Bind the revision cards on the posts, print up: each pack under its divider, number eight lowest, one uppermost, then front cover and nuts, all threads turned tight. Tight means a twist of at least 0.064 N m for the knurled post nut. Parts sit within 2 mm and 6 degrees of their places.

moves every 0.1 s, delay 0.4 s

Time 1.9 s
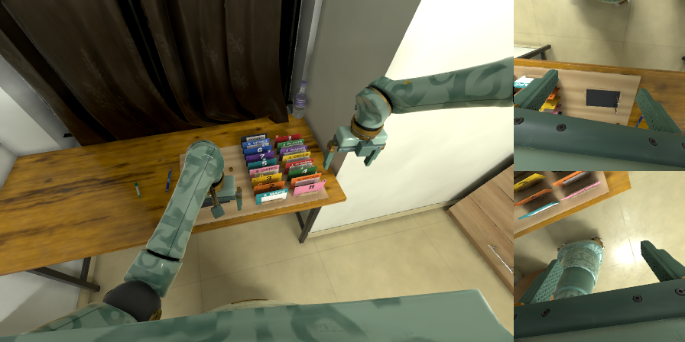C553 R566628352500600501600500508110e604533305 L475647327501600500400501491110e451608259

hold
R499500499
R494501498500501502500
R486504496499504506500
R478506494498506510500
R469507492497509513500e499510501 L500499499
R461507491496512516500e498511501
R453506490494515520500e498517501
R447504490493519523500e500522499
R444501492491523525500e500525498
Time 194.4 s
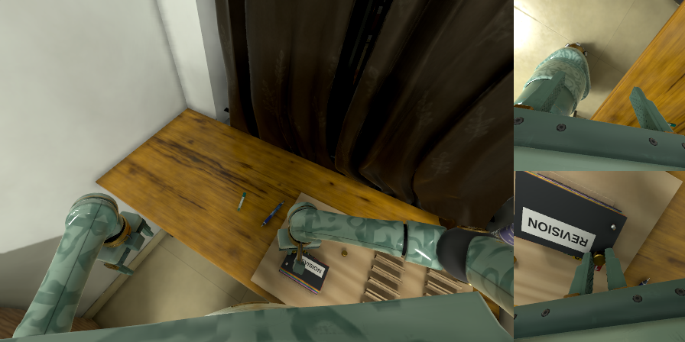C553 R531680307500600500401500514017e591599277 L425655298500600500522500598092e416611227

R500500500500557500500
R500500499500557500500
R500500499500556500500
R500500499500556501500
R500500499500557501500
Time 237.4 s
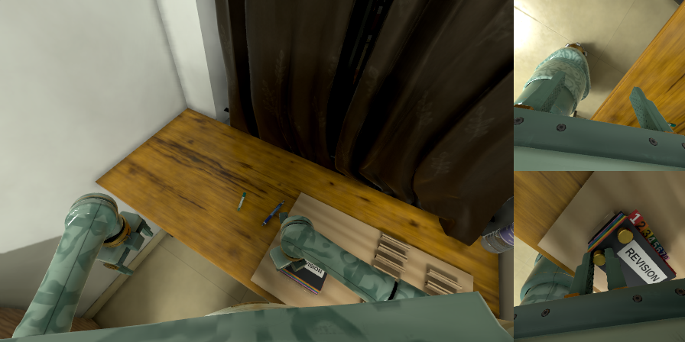C553 R525680298500600500597500524017e578613250 L425655298500600500522500598092e416611227

R500501500500557501500
R500501500500557500500e469500482
R500501500500550500500
R500501500500539500500e485499493
R499501500500525500500e497500499
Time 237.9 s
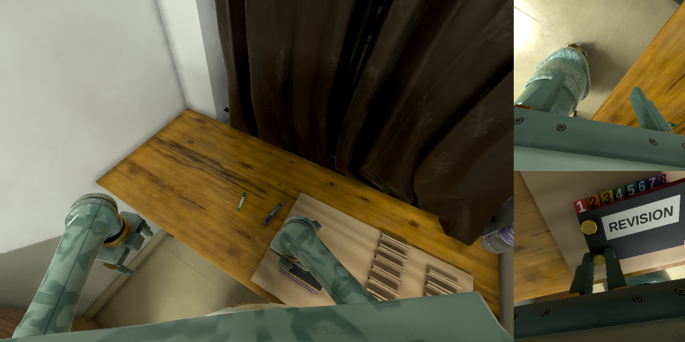C553 R526680298500600500568500427017e564615237 L425655298500600500522500598092e416611227

R499501500500511500500
hold
hold
R499501500500499500510
hold
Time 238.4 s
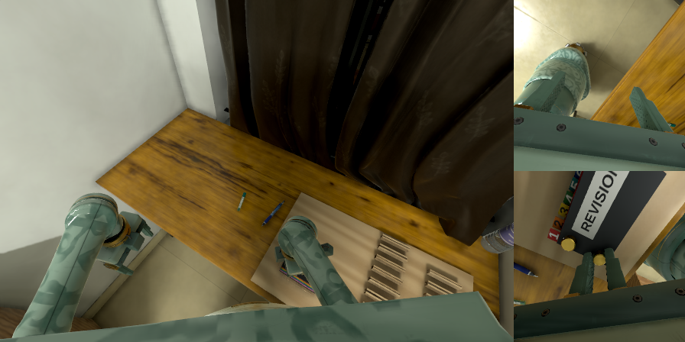C553 R525680298500600500513500401017e557615233 L425655298500600500522500598092e416611227

hold
hold
R500499501500498500500
R500499501500488500500
R500500500500475501500
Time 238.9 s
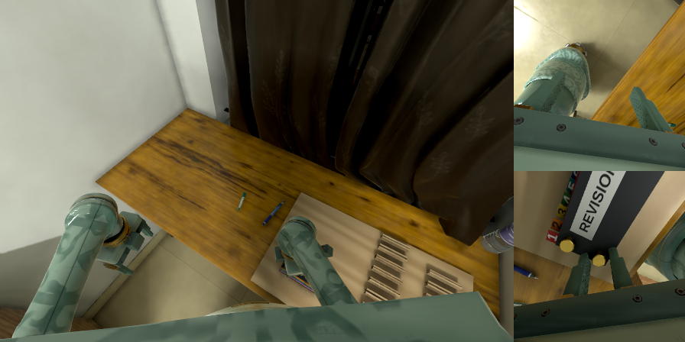C553 R525681298500600500513500401027e557615233 L425655298500600500522500598092e416611226

R499500500500460501500e526501513
R500499500500449500500
R500499500500444500500
R500500500500443500500e530496524
R500500500500443500500
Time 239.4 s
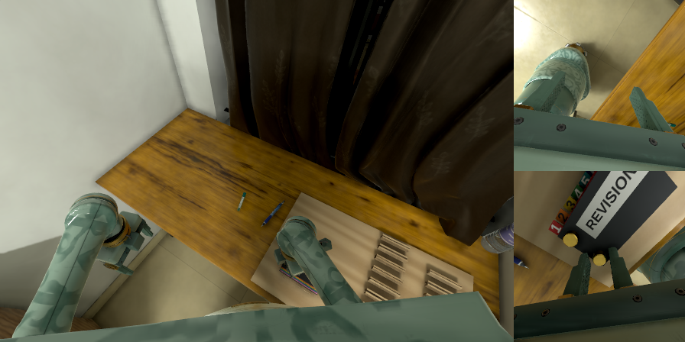C553 R525681298500600500547500412027e563615237 L425655298500600500522500598092e416611227

R501500500499443500500
R500499500499443501500
R500499499500442500500
R499500499500442500500
R500500500499443500500
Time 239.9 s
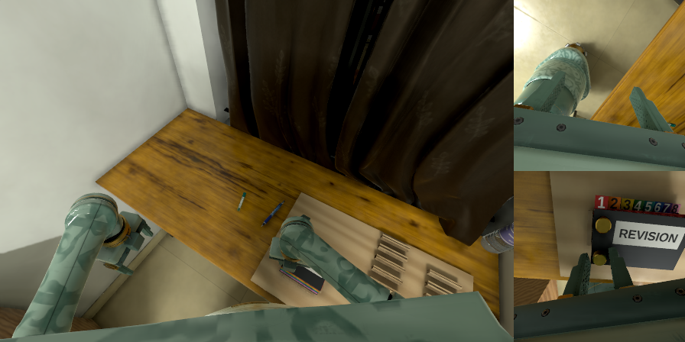C553 R525681298501600500600499498027e577613249 L425655298500600500522500598092e416611226

R500499500499443500500
R500499500500443500500
R500500500500443500500
R500500500500443500500
R500499500500443500500
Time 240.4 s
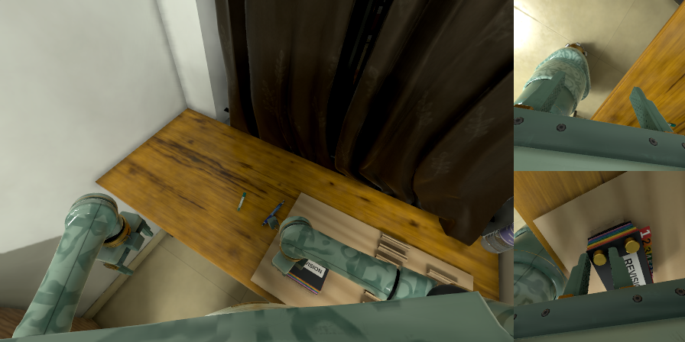C553 R525680298500600500550500587027e585608261 L425655298500600500522500598092e416611226

R500499500499442500500
R500499500499442500500
R500500499500443501500
R500500499500443501500
R501499500500443500500
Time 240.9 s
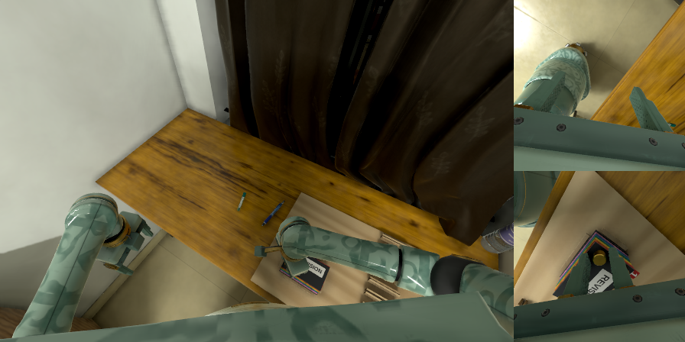C553 R525680298501600500448500586027e589603271 L425655298500600500522500598092e416611226

R500499500500442500500
R500500500500442500500
R500500500500443500500
R500499500500445500500
R500499499500454500500
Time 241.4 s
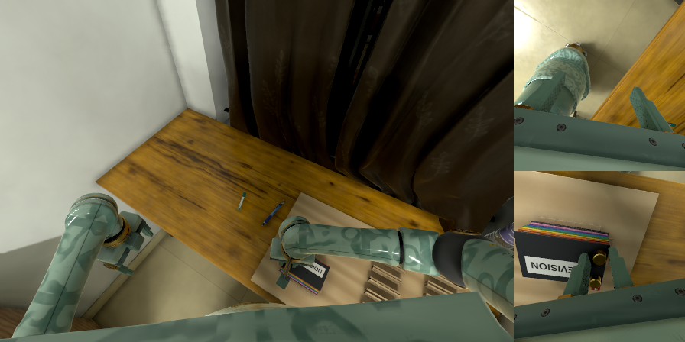C553 R526680298500600500400500496027e590597280 L425655298500600500522500598092e416611226

R500499499500467500500
R499500500499482500500
hold
hold
R501499499
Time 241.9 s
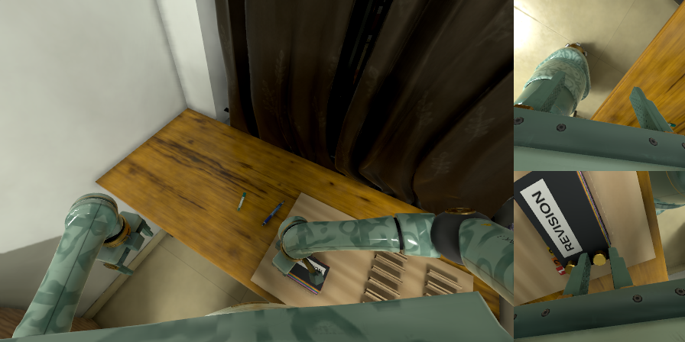C553 R526680298500600500440500420027e589593286 L425655298500600500522500598092e416611226

hold
hold
R500500500500500500485
hold
hold
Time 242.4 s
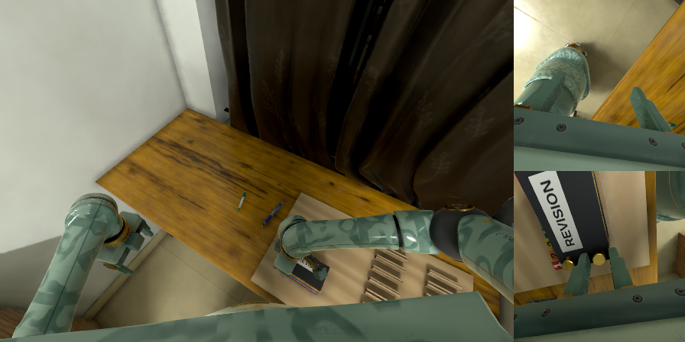C553 R526680298500600500445500417027e589592287 L425655298500600500522500598092e416611226

hold
R499500500501502500500
R499500500501512500500
R500500500500524500500
R500500500500539501500
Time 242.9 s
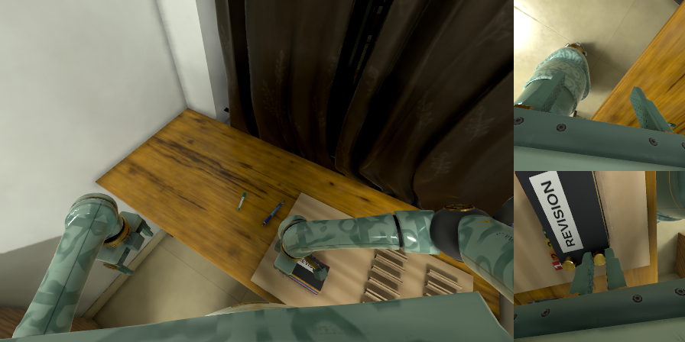C553 R526680298500600500445500417017e589592287 L425655298500600500522500598092e416611226

R500500500500551500500
R500500500500556500500
R500500500500557500500
R500500500500557500500
R500500500500557500500
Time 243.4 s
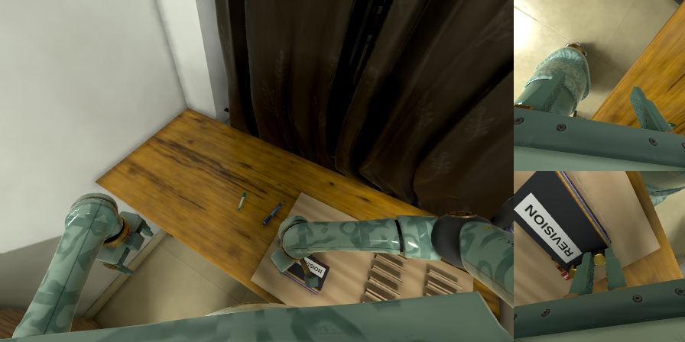C553 R526680298500600500409500458017e590595283 L425655298500600500522500598092e416611227

R500500500500557500500
R500500500500557500500
R501500500500557500500
R501500500500557500500
R501500499500557500500
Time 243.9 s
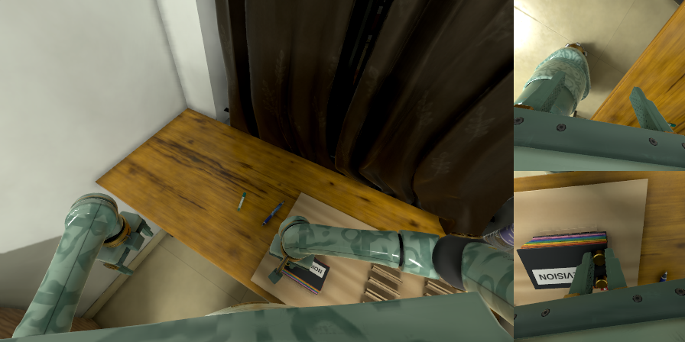C553 R525680298500600500419500558017e590600276 L425655298500600500522500598092e416611226

R501500499500557500500
R501500499499557500500
R501500500499557500500
R501500500500557500500
R501500500500556500500
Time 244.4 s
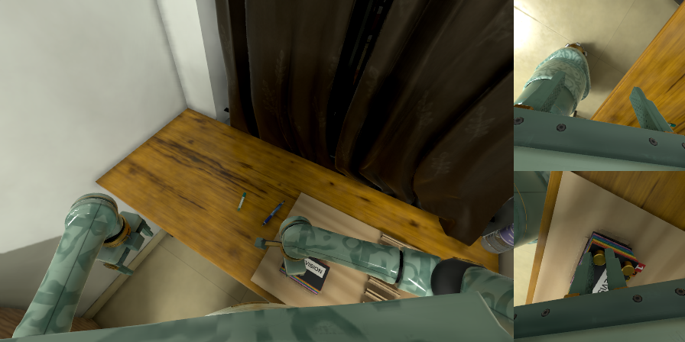C553 R525680298500600500511500599017e588606266 L425655298500600500522500598092e416611226

R501500499500556500500
R500501499500557500500
R500501500500557500500
R501501500500557500500
R501501500500557500500
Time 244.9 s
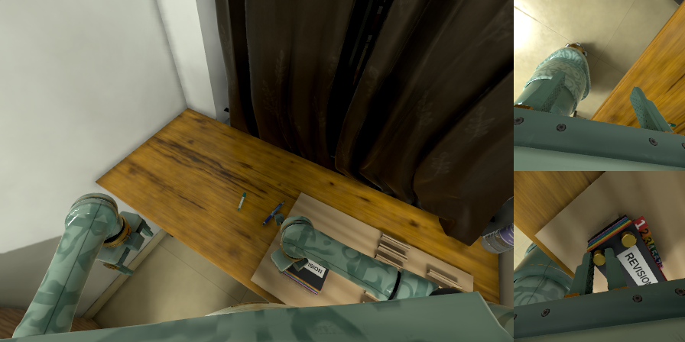C553 R526680298500600500592500539017e583611255 L425655298500600500522500598092e416611226

R501501500500557500500
R501501500500557500500
R501501500500555500500
R501501500500545500500e476500486
R501501500500532500500
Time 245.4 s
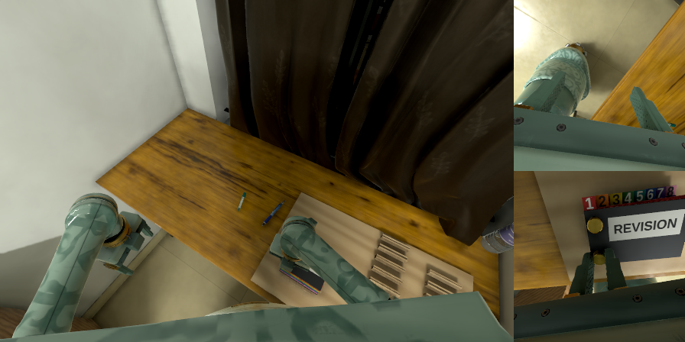C553 R526680298500600500579500439017e571615242 L425655298500600500522500598092e416611227

R501501500500517500500
R500501500500506500500
hold
hold
R500501500500499500510
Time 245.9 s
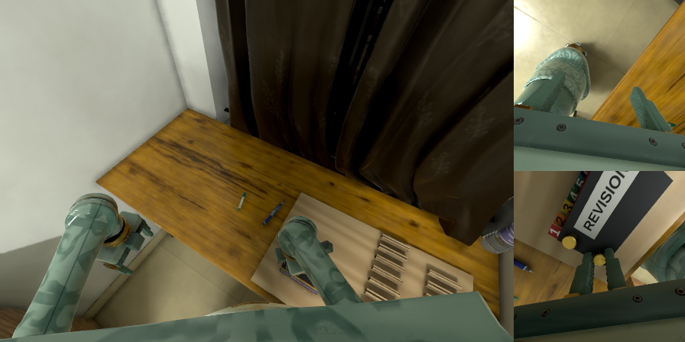C553 R526681298500600500519500402017e559615234 L425655298500600500522500598092e416611227

hold
hold
hold
R500499500500493500500
R500499500500482500500
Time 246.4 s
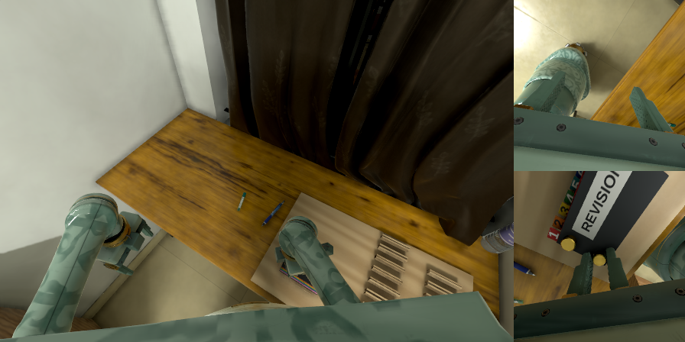C553 R526681298500600500518500402027e559615234 L425655298500600500522500598092e416611226

R500499501500468500500e520501512
R499499501500454500500
R499500500500446500500
R499500500500443500500e529496523
R500499500500443500500
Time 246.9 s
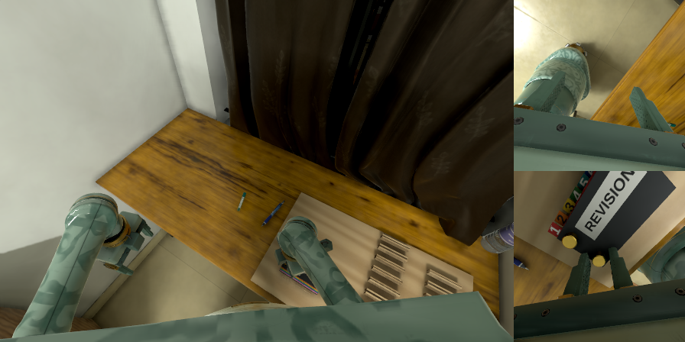C553 R526681298500600500543500410027e563615237 L425655298500600500522500598092e416611227

R501499500499443500500
R500500500499443501500
R500500499500443501500
R500499499500443500500
R500499500500443500500
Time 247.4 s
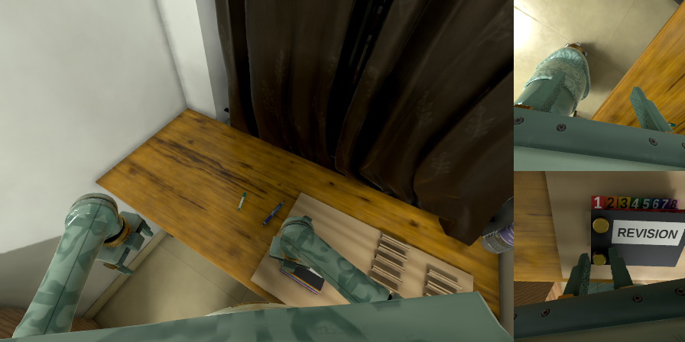C553 R526681298501600500600499492027e577613249 L425655298500600500522500598092e416611227

R500500500499443500500
R500500500499444500500
R500500500500443500500
R499499500500443500500
R500499500500443500500
